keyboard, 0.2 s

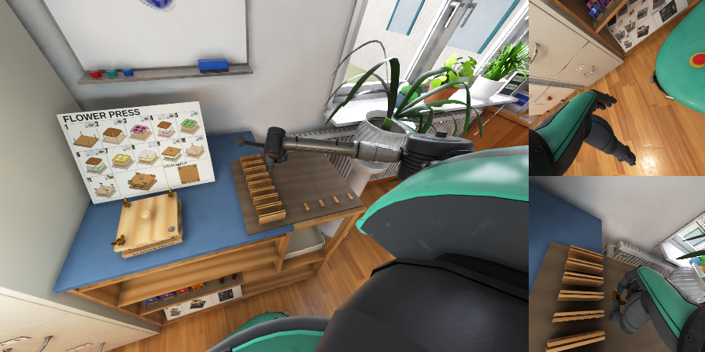R 45 488 519, 1 100 0, 20 -1 98, 2, tips 17 34 106, 19 57 108, 7 45 63, -10 42 56, -22 42 51. L -328 911 -265, 2 92 -39, 52 -34 -78, 96, tips 15 12 123, 21 -106 124, 4 -106 125, -13 -107 122, -28 -104 102. Base. Head -33 43. Camera 1368, 2 72 70, 100 -3 0

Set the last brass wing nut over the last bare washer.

R> a37 r5 s30 q6 x2
